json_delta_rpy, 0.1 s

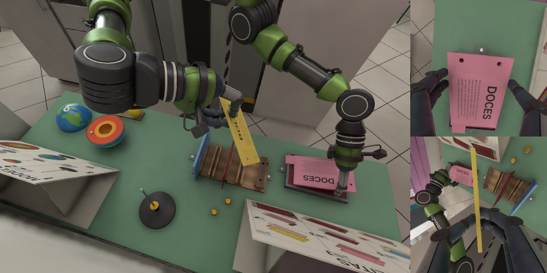R 418 332 314, -42 39 -82, 44 -70 -56, 1, tips 0 -10 145, 12 8 146, -12 8 147. L 282 652 58, -5 24 -97, 98 21 0, 105, tips 0 61 145, 12 -61 147, -12 -61 147. Base. Camera 684 419 653, -49 -26 -83, -45 89 -1

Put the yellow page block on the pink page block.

{"right": {"grip": 0.00}, "left": {"grip": 0.66, "thumb": {"thumb_x": 0.0, "thumb_y": -25.4, "thumb_z": -0.3}, "index": {"index_x": 0.0, "index_y": 18.7, "index_z": 1.7}, "middle": {"middle_x": 0.0, "middle_y": 18.6, "middle_z": 1.7}}}
